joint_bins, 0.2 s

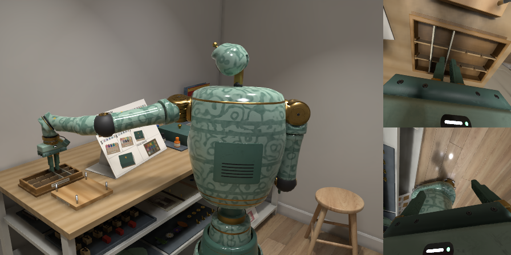R joints 1 -1 -4 104 38 -119 43, 350 -216 656, 0 0 -100, 0 -100 0, 110. L joints 109 126 -102 60 118 -101 21, 14 782 901, 0 0 -100, -82 58 0, 14. Torso joints 297. Base. Camera -1329 107 1573, 94 5 -32, 6 -100 2

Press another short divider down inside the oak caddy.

128 128 128 128 128 129 128 255 131 114 125 111 130 128 125 32 128 128 128 128
